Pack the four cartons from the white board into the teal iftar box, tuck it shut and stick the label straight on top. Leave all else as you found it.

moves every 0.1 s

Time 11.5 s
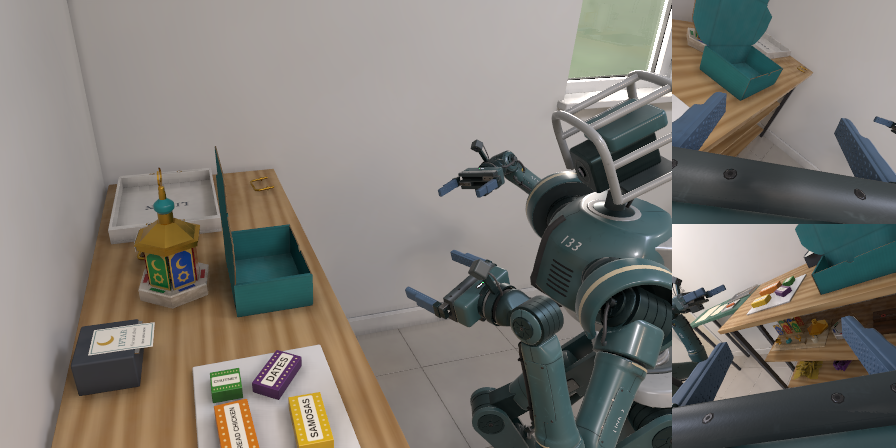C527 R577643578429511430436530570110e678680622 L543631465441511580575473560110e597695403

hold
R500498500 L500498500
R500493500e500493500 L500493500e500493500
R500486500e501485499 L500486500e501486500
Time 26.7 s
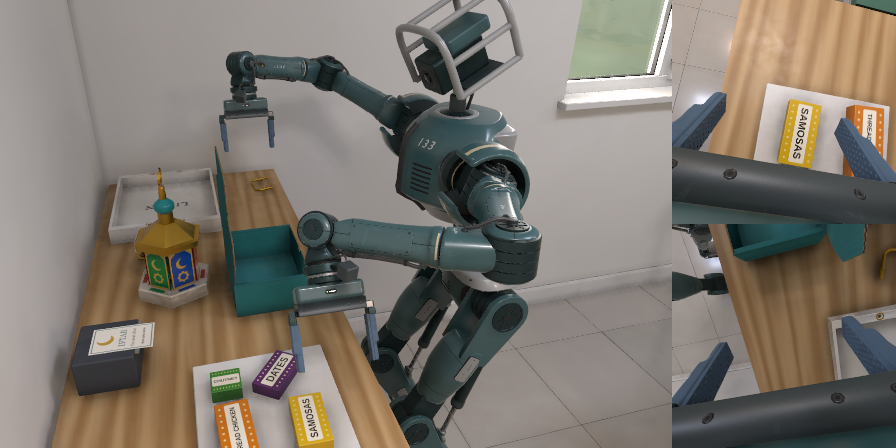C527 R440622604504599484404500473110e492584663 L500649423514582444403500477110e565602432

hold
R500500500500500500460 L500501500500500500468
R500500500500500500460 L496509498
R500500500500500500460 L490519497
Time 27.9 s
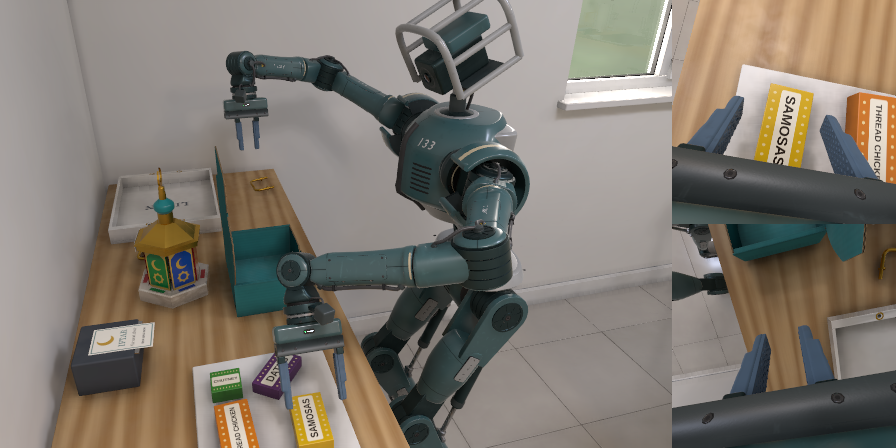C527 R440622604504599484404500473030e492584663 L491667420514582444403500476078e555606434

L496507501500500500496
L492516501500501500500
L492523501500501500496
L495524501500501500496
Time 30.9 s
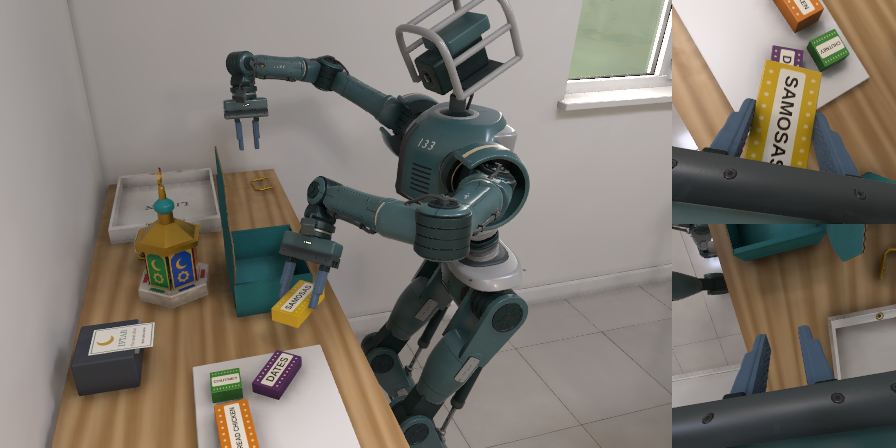C527 R440622604504599484404500473030e492584663 L480653474473582449412500547056e538597442

L484501556500516500500
L482501556500517500500
L479502556500517500500
L477502555501517500500e468497532
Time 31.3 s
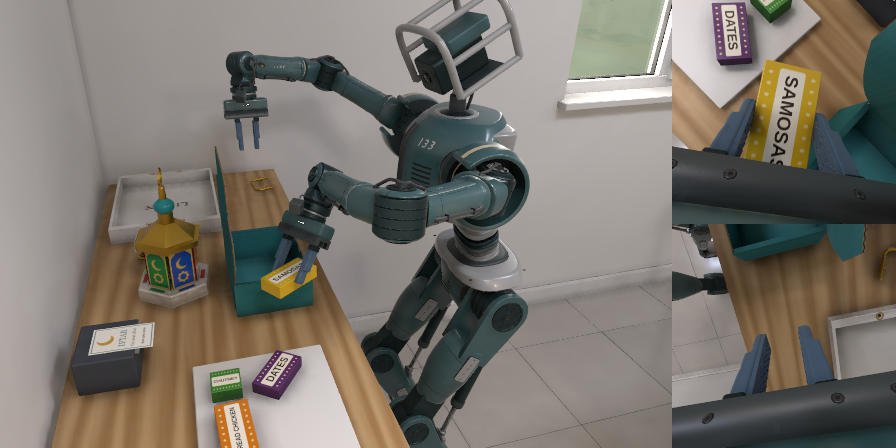C527 R440622604504599484404500473030e492584663 L473654498462582457426501567056e523596454

L476502553501516500500
L474501553500516501500
L472502552500516501500
L472502553500517500500
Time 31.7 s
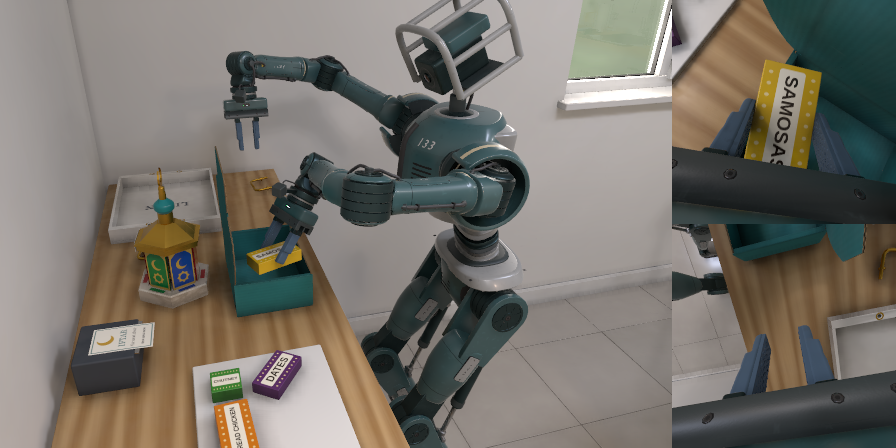C527 R440622604504599484404500473030e492584663 L462655521453582467444500583056e511596469

L472502552500517500500e481501535
L472502552500516500500e483501536
L473502549500515501500
L478502540501513501500
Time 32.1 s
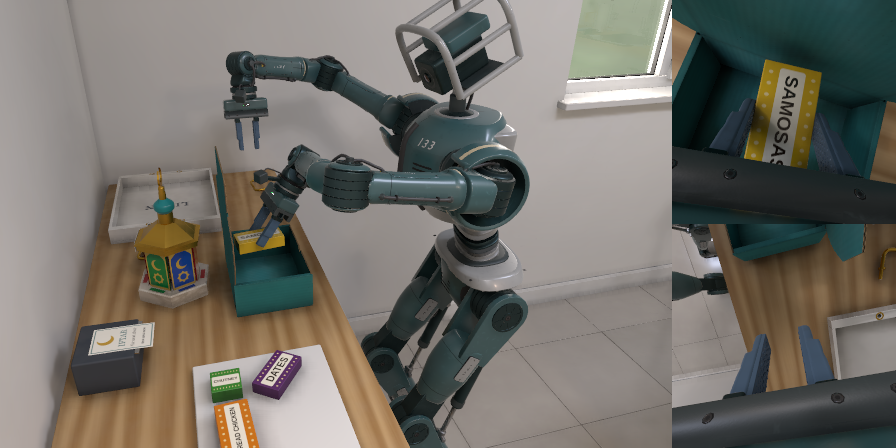C527 R440622604504599484404500473030e492584663 L451656543447582479464501593056e503597485

L484501529501510500500
L491500514
L497500504
hold
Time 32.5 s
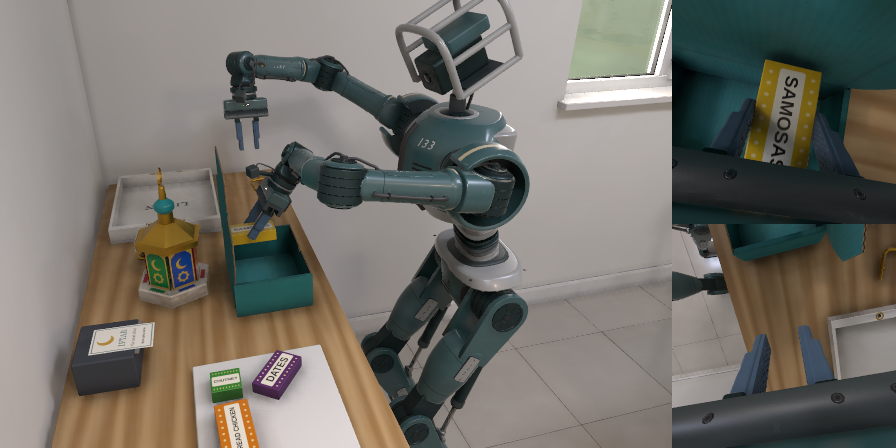C527 R440622604504599484404500473030e492584663 L447656551445582484473500596056e502598490

hold
hold
L503508501
L505519502
L504532502
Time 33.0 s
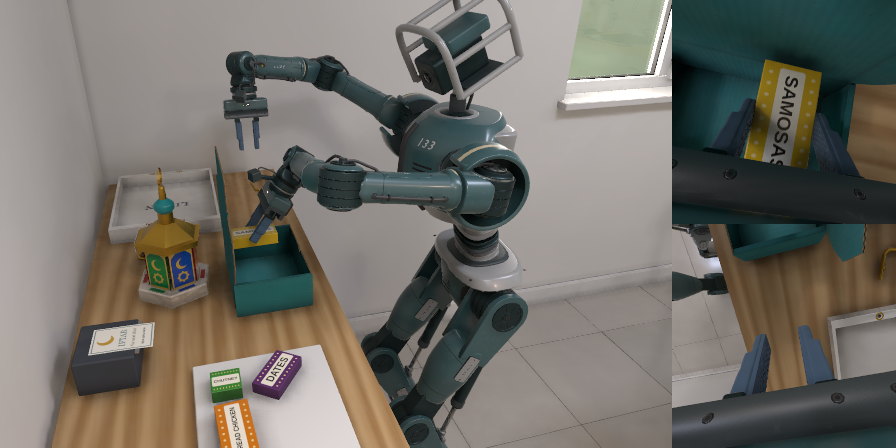C527 R440622604504599484404500473030e492584663 L448660551445582484472500596056e501600490

L502538501500501501500
L500540500
L499535499
L499528499e499513504
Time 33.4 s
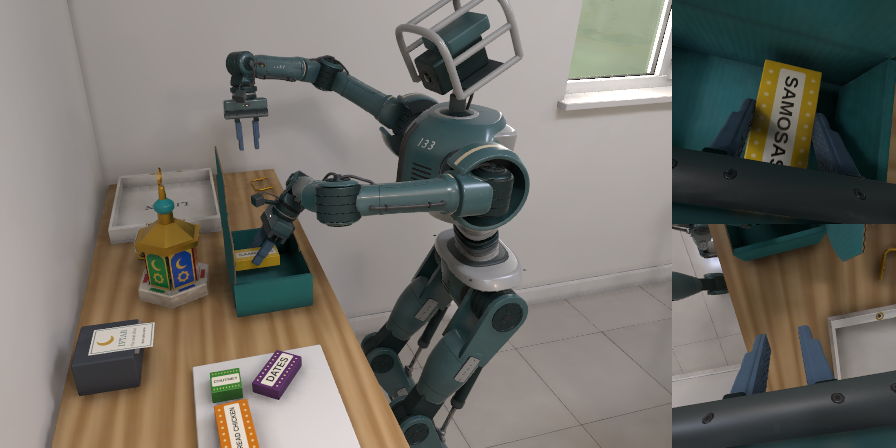C527 R440622604504599484404500473030e492584663 L448676551444582485473500596056e500609492

L499520500
L499510501
L500503500
hold
hold
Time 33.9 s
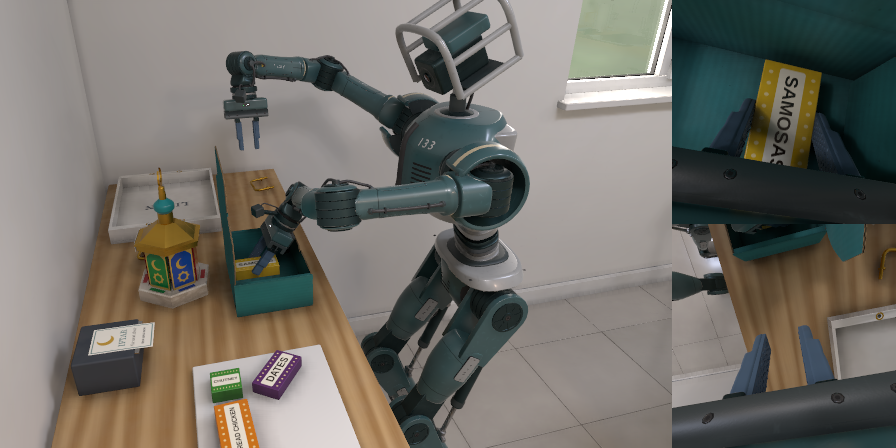C527 R440622604504599484404500473030e492584663 L448682551444582485473499596056e500612493

L500500499500500500522
hold
L500500500
hold
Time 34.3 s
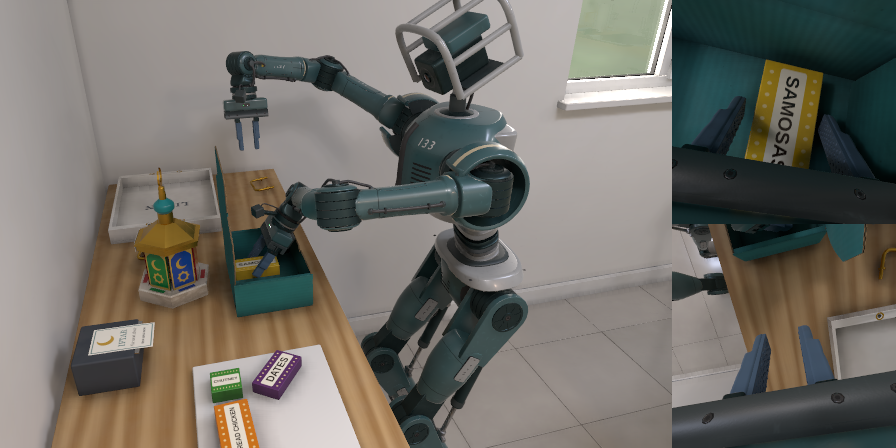C527 R440622604504599484404500473030e492584663 L448682551444582485473500596078e500612492

hold
hold
L500493500
L500481500
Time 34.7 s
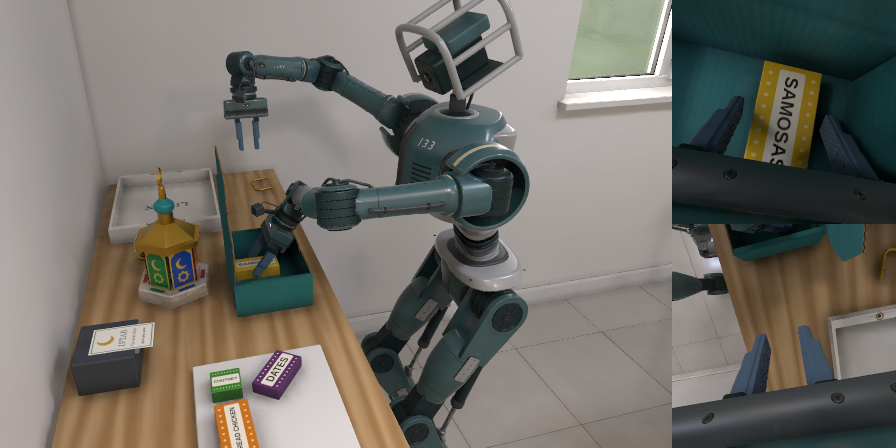C527 R440622604504599484404500473030e492584663 L448680551444582485473500596078e500611492

L500466500500498499500
L500453500500496499500
L502449494500492500500
L506453483501486500500e505472493
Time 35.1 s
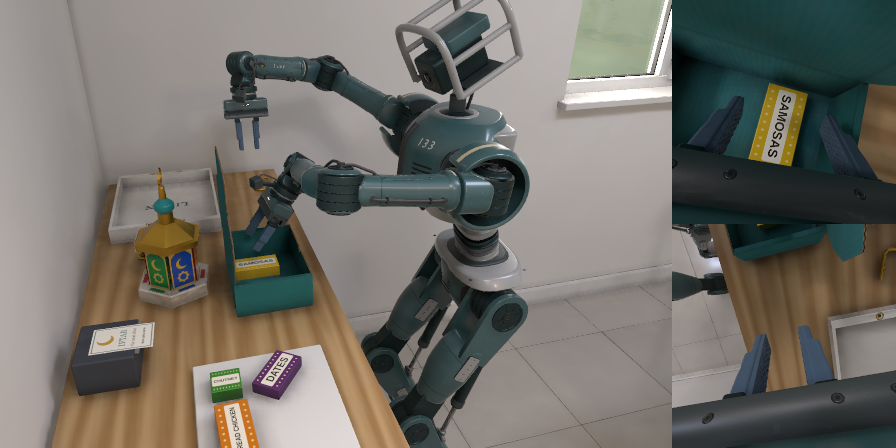C527 R440622604504599484404500473030e492584663 L448661550446582480465499594078e501602491

L511467468501482499500
L515483454501482499500
L518495446501483500500
L519499443501483500500
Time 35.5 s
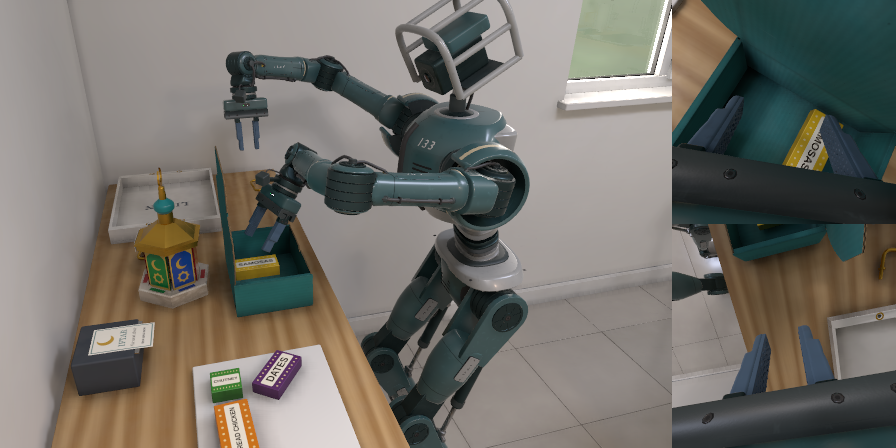C527 R440622604504599484404500473030e492584663 L455654530453583469442498581078e505596480

L519501444501483499500
L518501444501483499500
L517501443500483499500e524498464
L516501442500483499500
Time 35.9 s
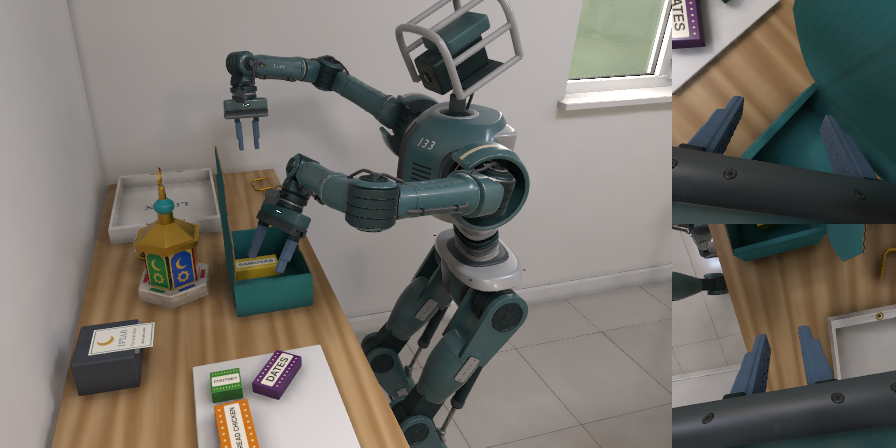C527 R440622604504599484404500473030e492584663 L462654506463584459424498564078e514596464

L514501442500483499500
L511502442501483499500
L508502442501484500500
L505502441500484500500
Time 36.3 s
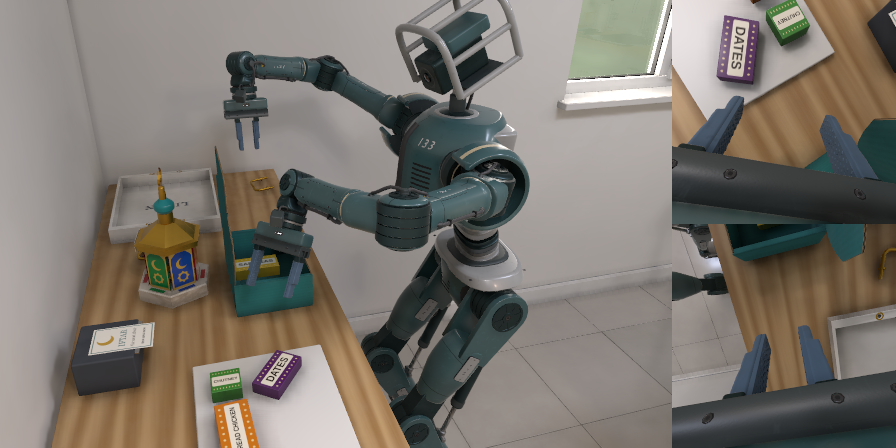C527 R440622604504599484404500473030e492584663 L466655481475585453410498544078e526598451

L502502442500483499500e522500483
L499503443501483499500
L496502443501483500500
L495503443501484500500
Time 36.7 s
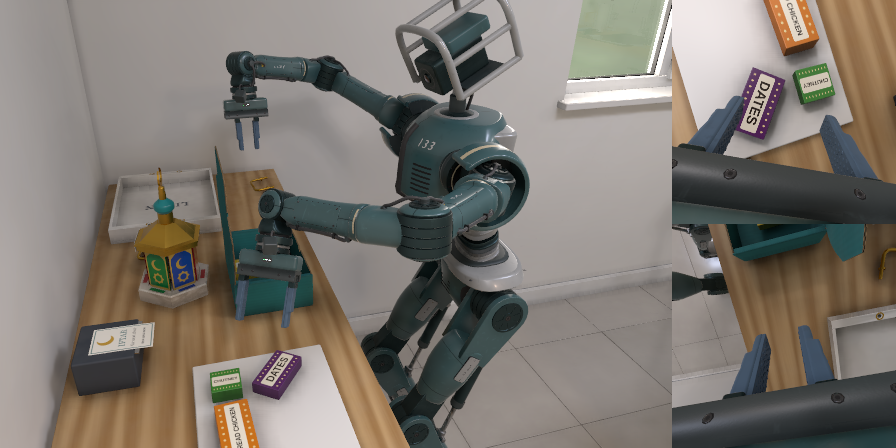C527 R440622604504599484404500473030e492584663 L465656456488586450402498520078e534599444

L493503444500484499500
L493503444500483499500
L492503445500484500500
L492503444500484500500
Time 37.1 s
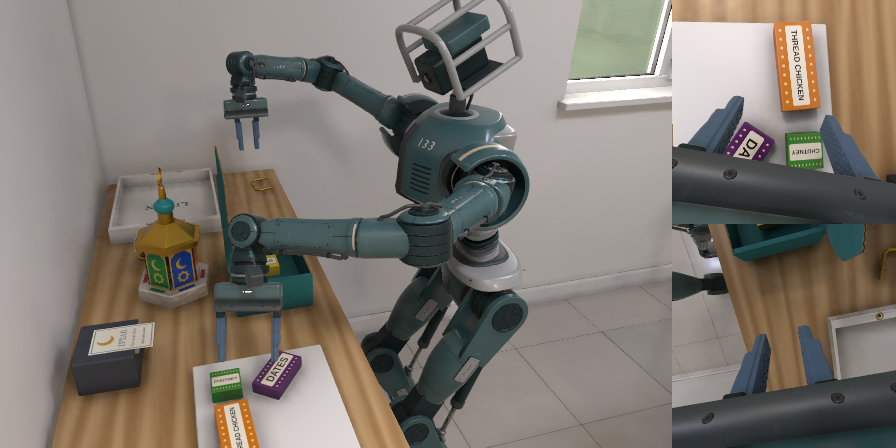C527 R440622604504599484404500473030e492584663 L462657432501586449400499496078e534602444

L493506446501484500500
L493512452501483500500
L494517462500484500500
L497522479500488500500
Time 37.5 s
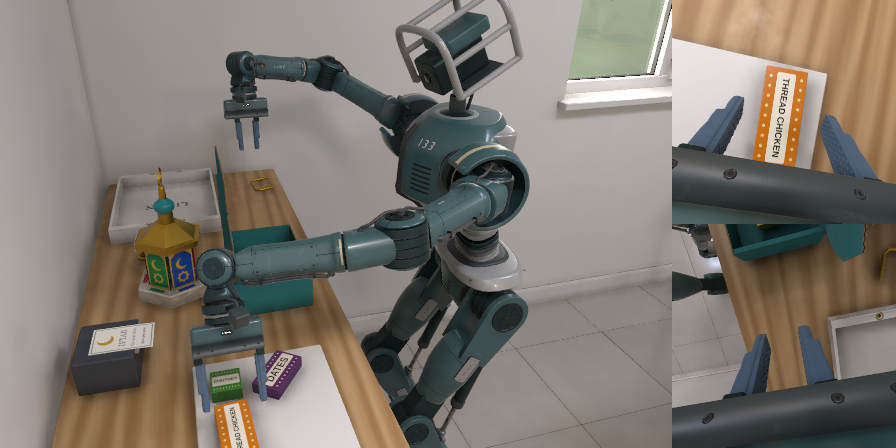C527 R440622604504599484404500473030e492584663 L459663413514587452404500472078e526606449

L498520493500493500500
L499511499499497500500
hold
hold
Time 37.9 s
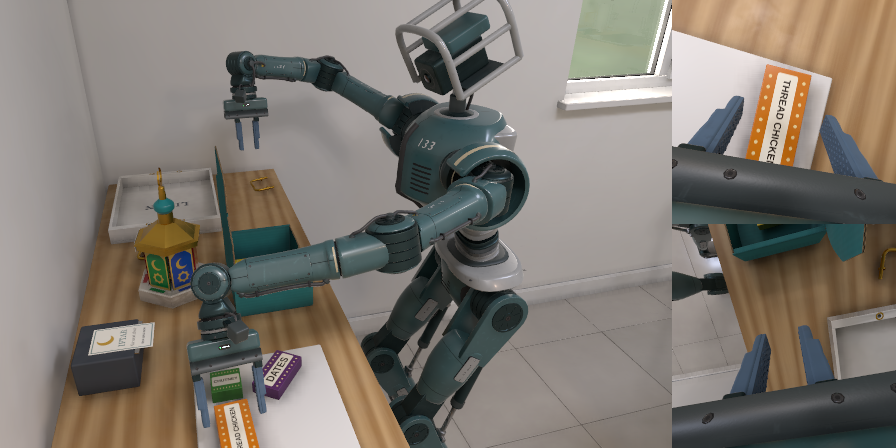C527 R440622604504599484404500473030e492584663 L459667412516586452405500468078e523609452

hold
L499507501500500500496
L499515501
L498522501500501500496
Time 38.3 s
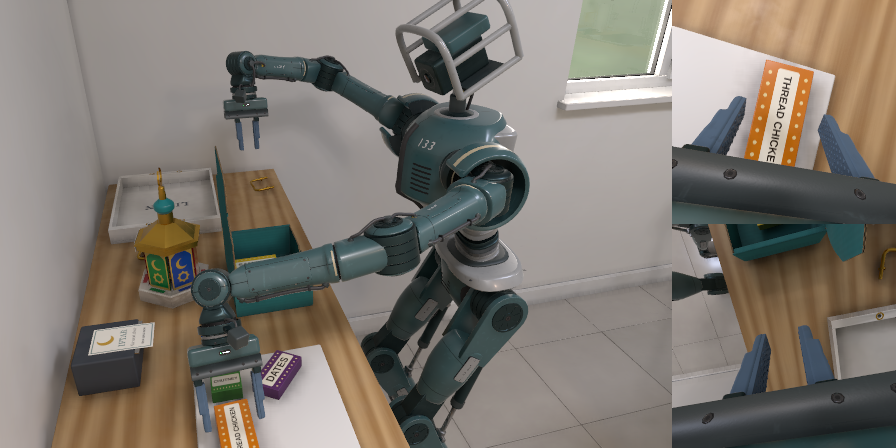C527 R440622604504599484404500473030e492584663 L459671413516586452405500468074e523611452

L499525501500502500496
L499522501
L500516500500500500496
L500509500
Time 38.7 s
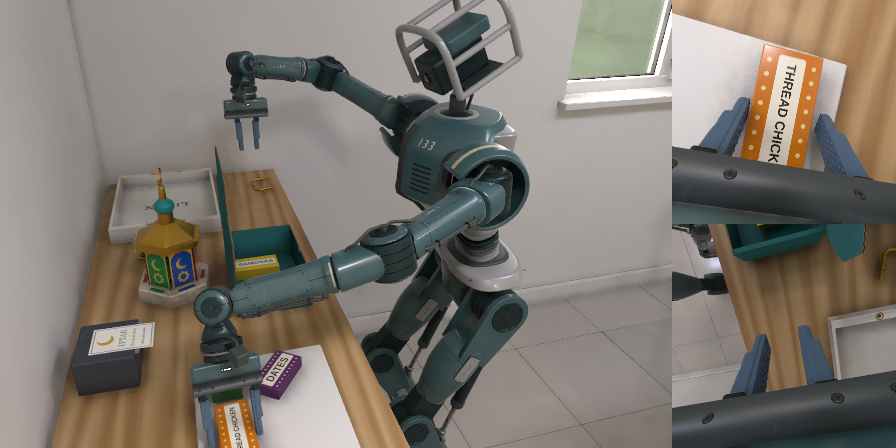C527 R440622604504599484404500473030e492584663 L459680413516586452405500469067e522615454

L500503500500500500496
hold
L499499500500500500496
hold
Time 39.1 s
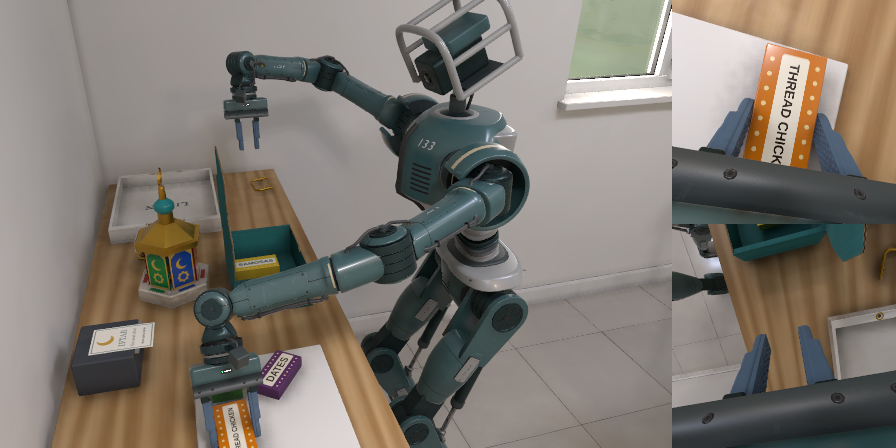C527 R440622604504599484404500473030e492584663 L458680413516586452405500469059e521616454

L500500500500500500496
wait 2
L500500500500500500496
L500498500500500500496
L500488500500501500505
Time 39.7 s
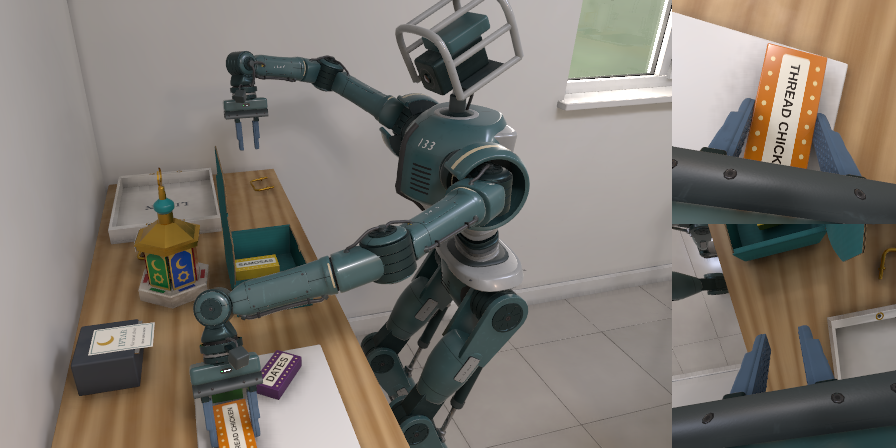C527 R440622604504599484404500473030e492584663 L458679413516586452405500469057e521616454

L500474500500502500500
Re500499500 L500459500501507500500e511475489
L499449501501513500500
L501453510500517500500
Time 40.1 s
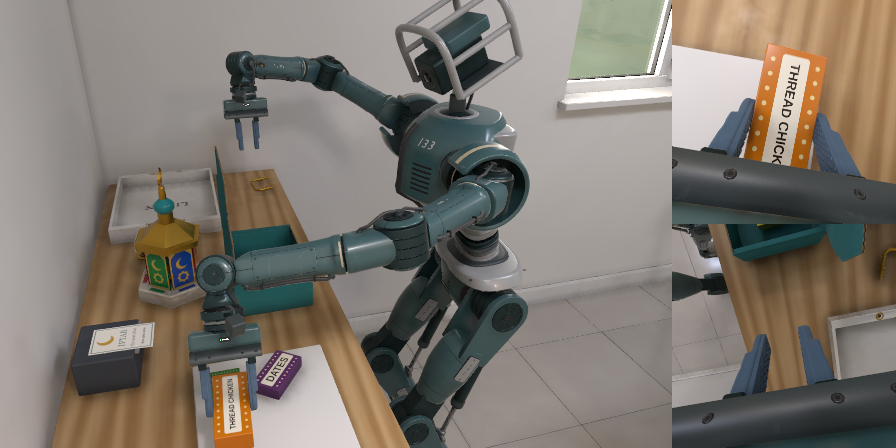C527 R440622604504599484404500473030e492584663 L458661413509587451402500483057e526607449

L504463522500518500500
L508478535500519500500
L510487545500520500500
L513496552500519500500
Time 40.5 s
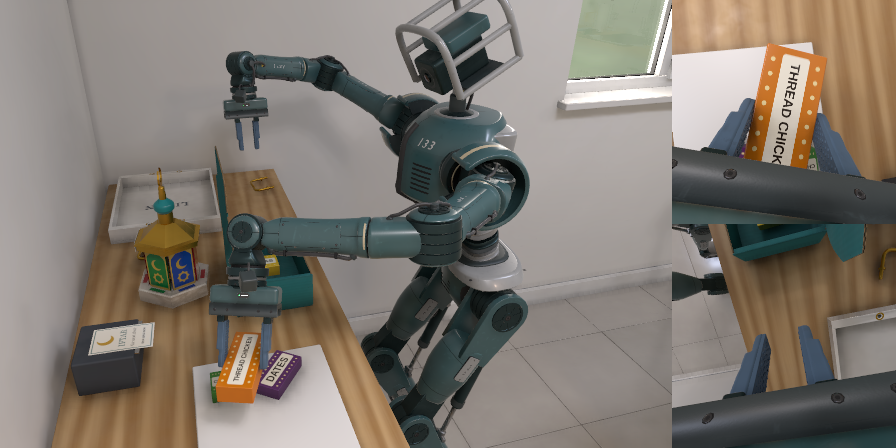C527 R440622604504599484404500473030e492584663 L462653429494586450401500511057e537600442

L513500555501518500500
L513502556501518499500
L513502556500519499500e505496498
L512502557500519500500e501496500
